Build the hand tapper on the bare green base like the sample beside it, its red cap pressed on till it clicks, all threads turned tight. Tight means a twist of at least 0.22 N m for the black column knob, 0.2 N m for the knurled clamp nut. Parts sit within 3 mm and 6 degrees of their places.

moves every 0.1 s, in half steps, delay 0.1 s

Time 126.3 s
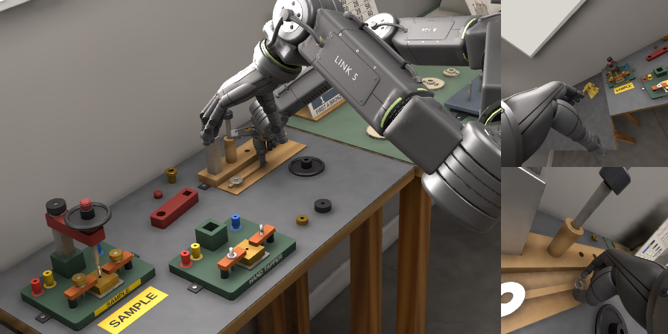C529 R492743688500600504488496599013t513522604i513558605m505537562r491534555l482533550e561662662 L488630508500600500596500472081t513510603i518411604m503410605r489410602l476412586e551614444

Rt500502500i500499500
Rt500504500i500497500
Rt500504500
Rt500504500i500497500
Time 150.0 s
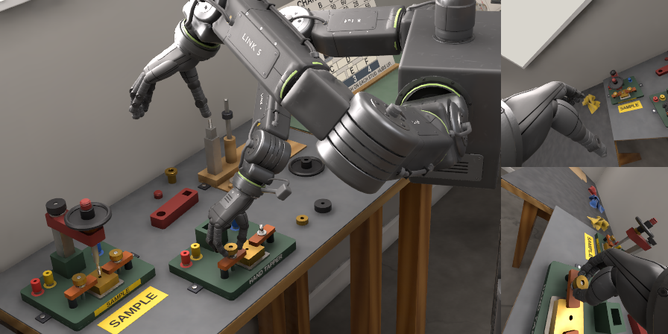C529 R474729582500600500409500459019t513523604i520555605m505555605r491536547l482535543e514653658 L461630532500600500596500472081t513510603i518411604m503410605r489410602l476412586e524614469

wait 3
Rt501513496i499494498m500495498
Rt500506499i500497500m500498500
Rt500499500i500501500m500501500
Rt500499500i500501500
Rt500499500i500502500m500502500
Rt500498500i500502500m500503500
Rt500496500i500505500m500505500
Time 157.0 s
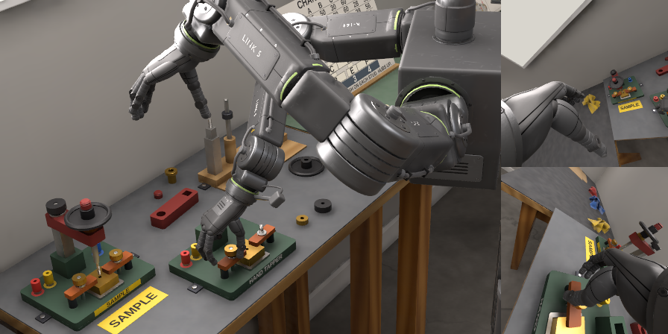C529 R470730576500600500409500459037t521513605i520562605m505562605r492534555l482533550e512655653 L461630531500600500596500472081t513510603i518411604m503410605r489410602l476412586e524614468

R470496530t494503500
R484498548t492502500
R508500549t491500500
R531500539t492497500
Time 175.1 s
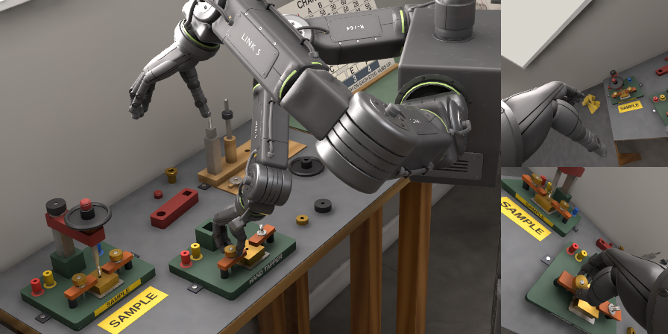C529 R475731582500600500429500570015t508524604i520554605m503550604r491536547l482535542e509646627 L461630532500600500596500472081t513510603i518411604m503410605r489410602l476412586e524614468

hold
hold
R502498501500500500500
hold
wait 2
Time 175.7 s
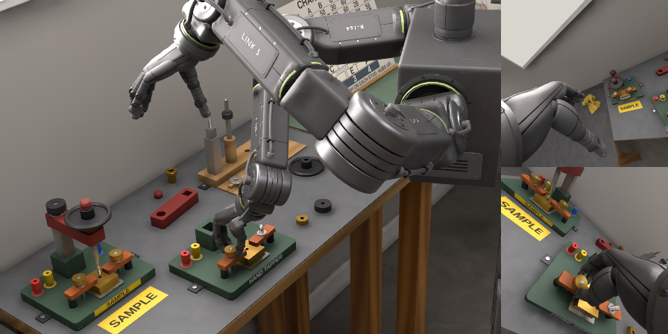C529 R475731582500600500429500570015t509524604i520554605m503550604r491536547l482535542e509646627 L461630532500600500596500472081t513510603i518411604m503410605r489410602l476412586e524614468

R502498501500500500500
hold
hold
Rt516531484i497481492m501493496
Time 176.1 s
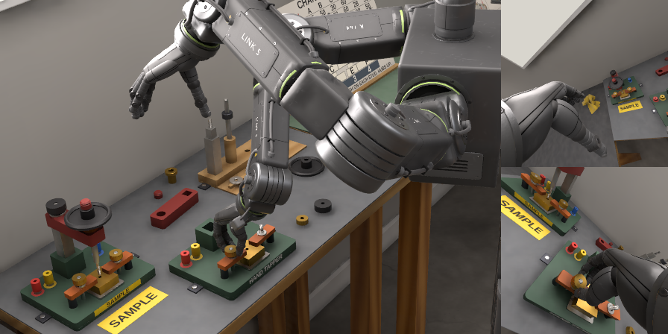C529 R475731583500600500429500570014t511524604i520554605m503546603r491536547l482535542e509646627 L461630532500600500596500472081t513510603i518411604m503410605r489410602l476412586e524614468

hold
Rt511526489i498484494m501495497
Rt505510497i500494498m500498499
Rt499499500i502500500m499500500
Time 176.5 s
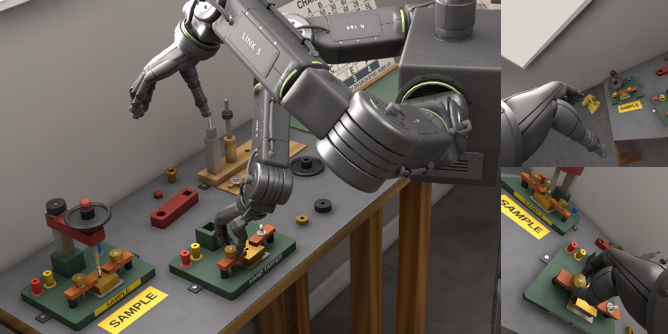C529 R475731583500600500429500570014t512524604i517555605m504546603r491536547l482535542e509646627 L461630532500600500596500472081t513510603i518411604m503410605r489410602l476412586e524614468

Rt500499500i502501500m499501500
Rt501499500i501502500m499502500
Rt502499500i500502500m500502500
Rt502496500i500505500m500507500r500500501l500500501
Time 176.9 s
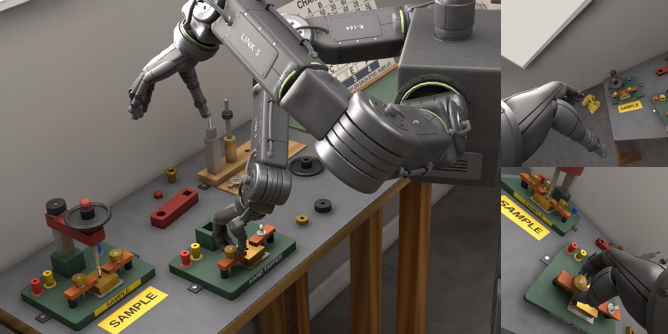C529 R475731583500600500429500570019t510521604i519557605m503548603r491536547l482535542e509646627 L461630532500600500596500472081t513510603i518411604m503410605r489410602l476412586e524614468

Rt503493500i501507500m501514501r500499503l500499503
Rt503493500i501505500m502515501r500497504l501497504
Rt501497500i501502500m502508501r500499505l500499503
R506496502t500499500i500501500m501503501l501498503
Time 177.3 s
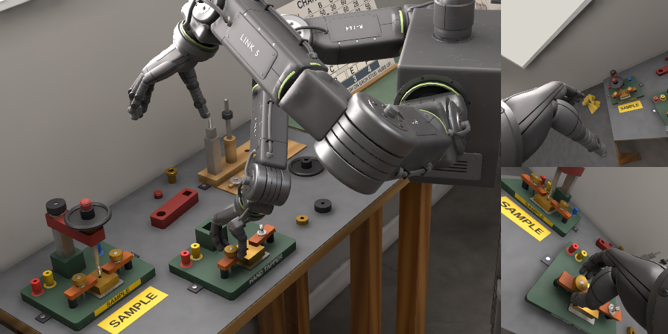C529 R474731582500600500429500570036t513514604i520563605m504563604r492534550l482533546e509646627 L460630532500600500596500472081t513510603i518411604m503410605r489410602l476412586e524614468

R510480507500502500500i500502500r500500502e500480503
R516462515500500500500r500500502l501499502e501458508
R520460523500488500500i500501500e501458531
R523470525500472500500r500500502l500500501e502474554
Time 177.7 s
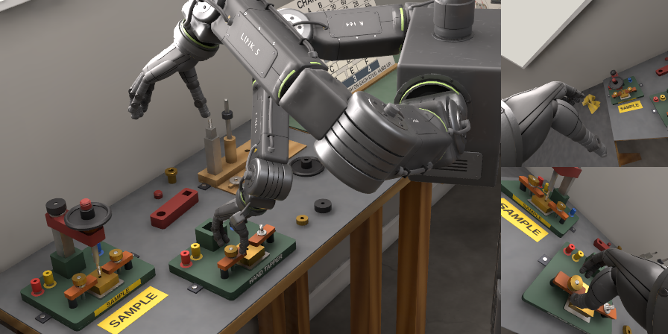C529 R476728584500600500429500570038t513514604i520565605m505564605r492534554l482532548e509643627 L461630532500600500596500472081t513510603i518411604m503410605r489410602l476412586e524614468

R525482529500458500500e501500574
R529488532500452500500l500500501e504512584
R532494537500450500500l500501501e508508584
R535496540500450500500e512490577
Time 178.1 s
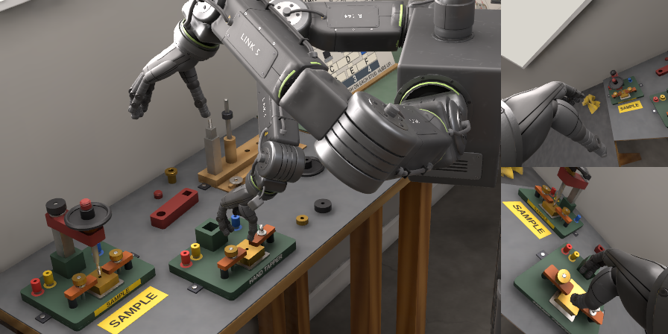C529 R479725588500600500416500554038t513514604i520565605m505564605r492534555l482532550e509640637 L461630532500600500596500472081t513510603i518411604m503410605r489410602l476412586e524614468

R538496542500448500500e515474567
R540496543500448500500
R542496544500448500500
R543496546500450500500e525484577
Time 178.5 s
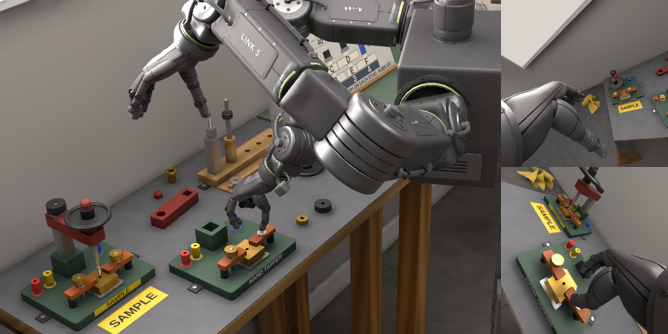C529 R485724594500600500404500528038t513514604i520565605m505564605r492534555l482533550e511638649 L461630532500600500596500472081t513510603i518411604m503410605r489410602l476412586e524614468

R542496547500450500500e532500587
R542498547500450500500 L503498502
R540498546500448500500
R540496546500448500500e550504593
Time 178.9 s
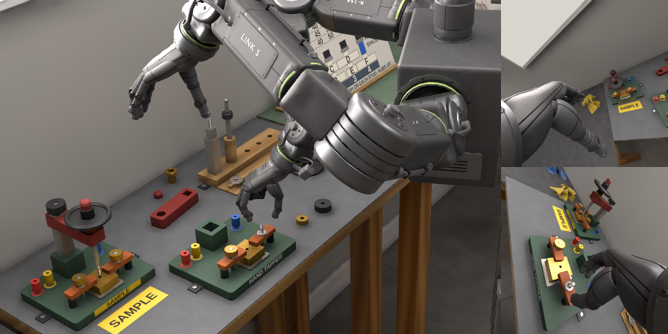C529 R491724602499600500400499500038t513514604i520565605m505564605r492534555l482533550e516636662 L461630532500600500596500472081t513510603i518411604m503410605r489410602l476412586e524614468

R540496543498448499500e559518601
R542498544498450499500e568528605
R540498543500450500500e573532599
R537500544500450500500e576530588
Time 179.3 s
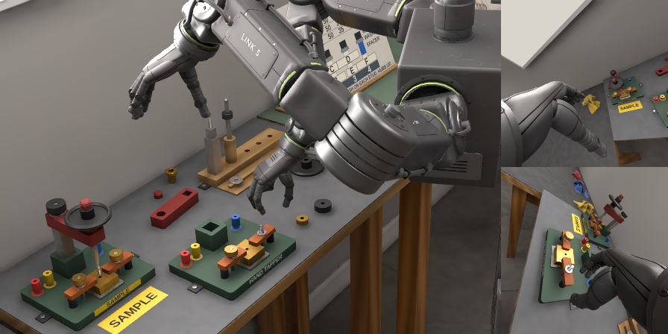C529 R497723608500600500404500472038t513514604i520565605m505564605r492534555l482533550e524638677 L461630532500600500596500472081t513510603i518411604m503410605r489410602l476412586e524614468

R535500540500450500500e575524577
R534502538500448500500e573518566
R532502534500448500500e566512553
R530504533500448500500e560506546
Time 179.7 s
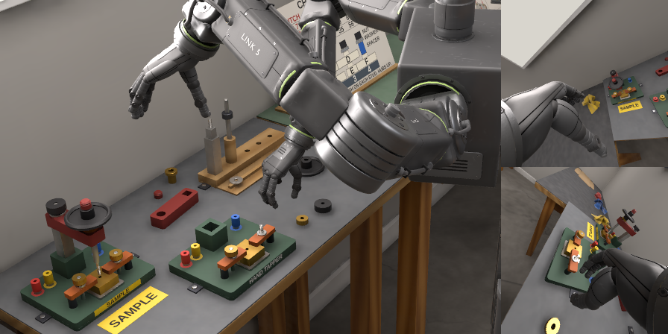C529 R503724615500600500416500446038t513514604i520565605m505564605r492534555l482533550e536642690 L461630532500600500596500472081t513510603i518411604m503410605r489410602l476412586e524614468

R527506531500450500500e547496534
R525508529500450500500e539490528
R530520533500460500500e537502524
R534530538499470502500e545516527
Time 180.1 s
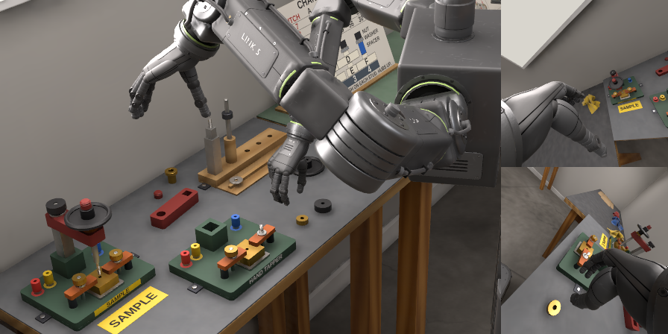C529 R507725620500600500434500425038t513514604i520565605m505564605r492534555l482533550e545643696 L461630532500600500596500472081t513510603i518411604m503410605r489410602l476412586e524614468

R533542535e542534524
R525544527500492500500e537548518
R513538515500496500500e524546511
R507528508e514534505
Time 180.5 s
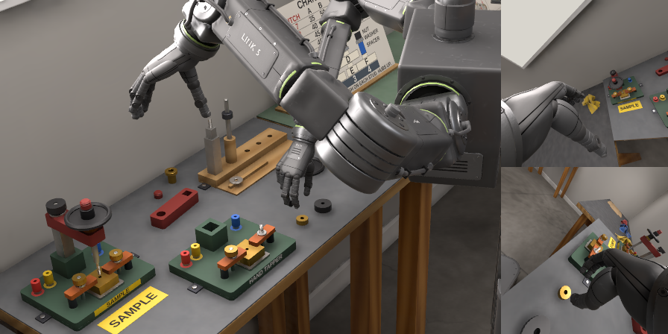C529 R511731625500600500441500419038t513514604i520565605m505564605r492534555l482533550e552647700 L461630532500600500596500472081t513510603i518411604m503410605r489410602l476412586e524614468

R503518502e507526500
R503510500e507522500
hold
R503502500
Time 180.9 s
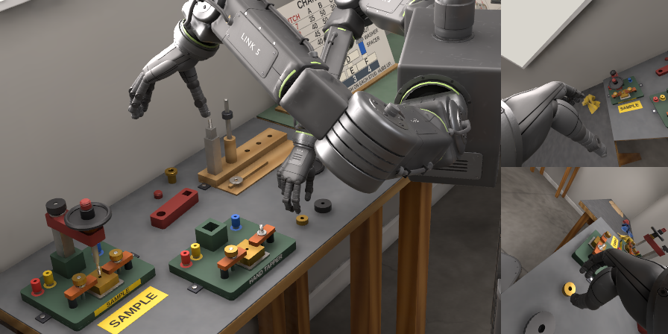C529 R511734625500600500442500419038t513514604i520565605m505564605r492534555l482533550e554652701 L461630532500600500596500472081t513510603i518411604m503410605r489410602l476412586e524614468

hold
hold
R502524501t500502500i500498500m500498500
R502548501i500499500m500499500
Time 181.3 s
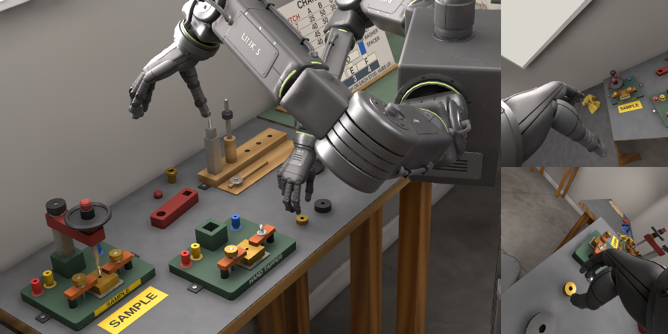C529 R512734625500600500442500419038t513514604i520565605m505564605r492534555l482533550e554653701 L461630532500600500596500472081t513510603i518411604m503410605r489410602l476412586e524614468

R503560502t500507500i500497500m500497500r500500499l500500499
R503554502t500500501i500500501m501500500r500500501l501500500
R503534502t500505500i500497500m500497500r500500499
Rt500499500i500499500m501500500r500500501l500500501
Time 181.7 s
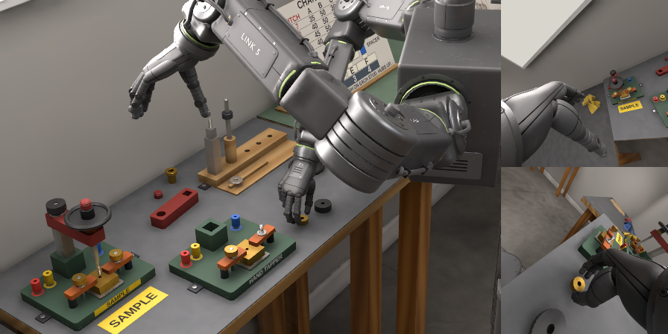C529 R512743625500600500442500419032t513518605i520563606m505562605r492534555l482533550e554658700 L461630532500600500596500472081t513510603i518411604m503410605r489410602l476412586e524614468

hold
Rt500502500i500497500m500498500
R501500498t500504500i500495500m500495500
Ri500495500
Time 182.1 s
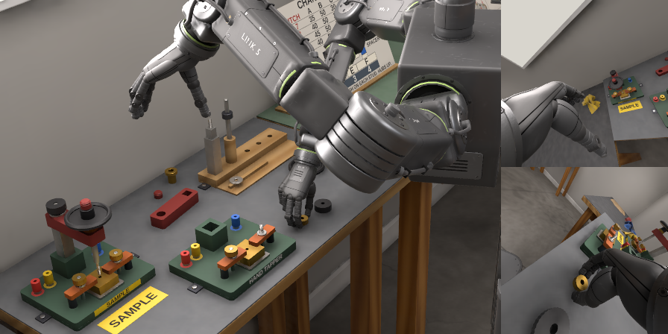C529 R512744626500600500442500419028t513519604i520560605m506560605r492534556l482533550e554660700 L461630532500600500596500472081t513510603i518411604m503410605r489410602l476412586e524614468

Rt500504500i500495500m500495500
Rt500504500i500495500m500495500
Rt500499500i500499500m500495500
Rt500505499i500498499m500498499r500500499l500500499
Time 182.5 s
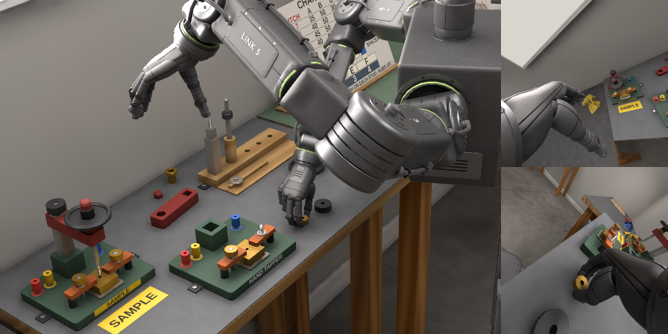C529 R511744625500600500442500419021t513521605i520555606m506555606r492534556l482533551e554660700 L461630532500600500596500472081t513510603i518411604m503410605r489410602l476412586e524614468

Rt501512497i499496498m499497498r500500497l500500498
R501496498t501517495i499493498m499496497l501500498
R493478490500496500500m499494497l501500498
R484456478500492500500i499492498m500493498r500500498l501501498
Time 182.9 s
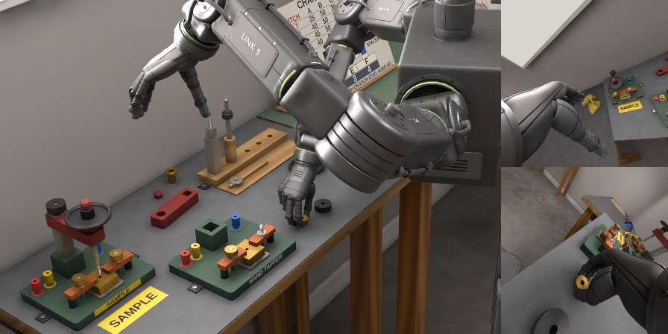C529 R511744625500600500442500419019t513523604i520555605m505555605r492534553l482533549e554660700 L461630532500600500596500472081t513510603i518411604m503410605r489410602l476412586e524614468

R470442464500478500500i499491498r500500498
R459438451500466500500r500500498l500500498e411416455
R446436439500454500500e396410435 Le500500500
R437436431502450501500r500500498l500500498e405426430
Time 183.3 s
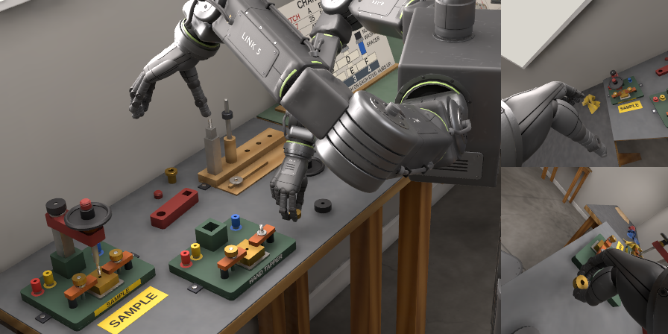C529 R507736620500600500452500412019t512523604i520555606m505555605r492534551l482534546e546652697 L461630532500600500596500472081t513510603i518411604m503410605r489410602l476412586e524614468

R433434426502450501500e423464436 Le500496500
R437436424500450500500e440502447
R447446432498450499500t502514496r500501498l500501498e454524455
R458458443498454499500
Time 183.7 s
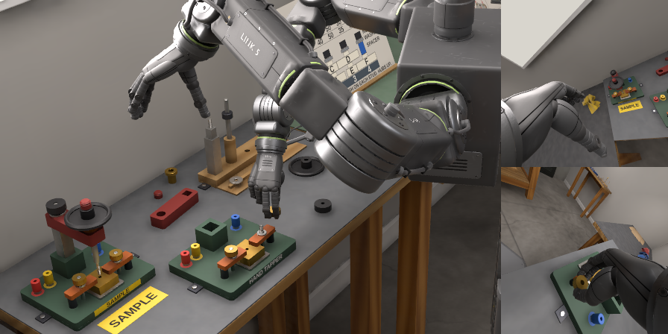C529 R496726608500600501478501403019t512523604i520555606m505555605r492534549l482534545e532644687 L461630532500600500596500472081t513510603i518411604m503410605r489410602l476412586e524614468

R467478455497466500500
R474496465
R484508478r499501499
R493514490
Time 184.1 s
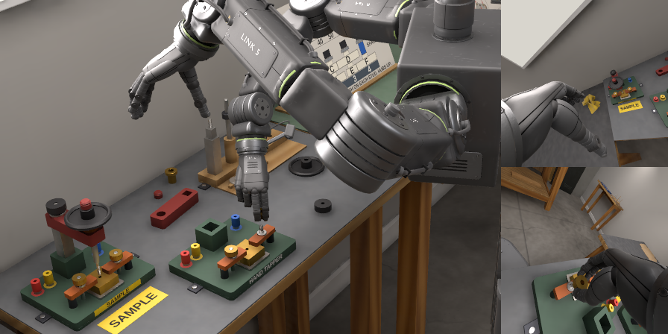C529 R490723601500600500496500400019t513523604i520555606m505555605r492535548l482535543e527648680 L461630532500600500596500472081t513510603i518411604m503410605r489410602l476412586e524614468

R500512497
R503508500
hold
hold
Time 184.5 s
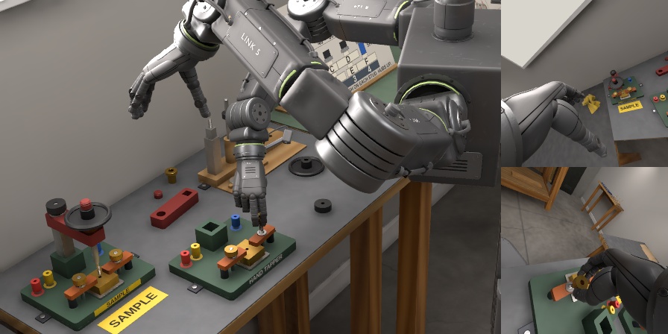C529 R489725600500600500496500400019t513523604i520555606m505555605r491535547l482535543e525650679 L461630532500600500596500472081t513510603i518411604m503410605r489410602l476412586e524614468

hold
R503500502
hold
hold
R502500501
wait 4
R504500501497500500500
R504500501496500499500
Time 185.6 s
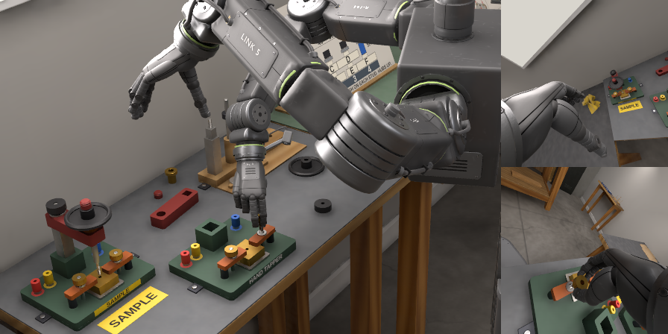C529 R489725600500600500496500400019t513523604i520555606m505555605r491535547l482535543e525650679 L461630532500600500596500472081t513510603i518411604m503410605r489410602l476412586e524614468

R504502501494500498500
R504504501
R504506501
R504506501
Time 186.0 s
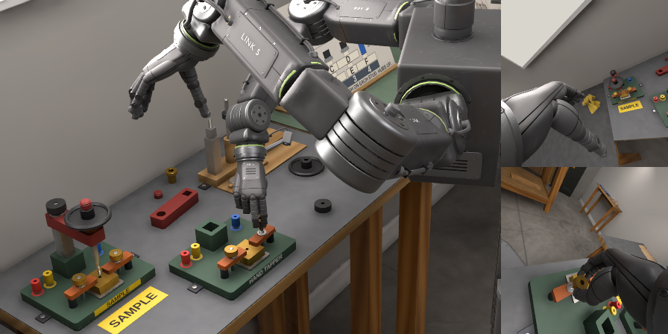C529 R489726600501600498496498400019t513523604i520555606m505555605r491535547l482535543e526652679 L461630532500600500596500472081t513510603i518411604m503410605r489410602l476412586e524614468

R503508502
R503510502
R502512501
R502512501
